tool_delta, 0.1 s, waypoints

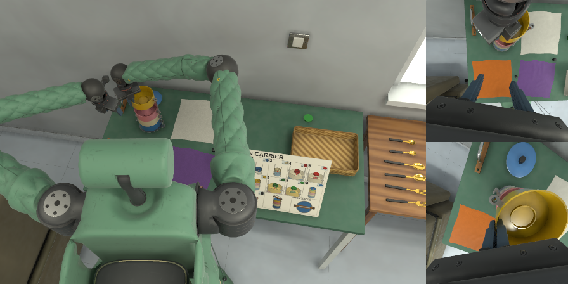R -454 1450 1090, 0 100 0, 86 0 50, 3. L -489 1324 956, 10 97 23, 92 0 -39, 56. Base. Camera 1672, -4 86 51, 100 5 0

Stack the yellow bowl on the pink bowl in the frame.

R499500506500501499497 L500500500500500500500 B500500500
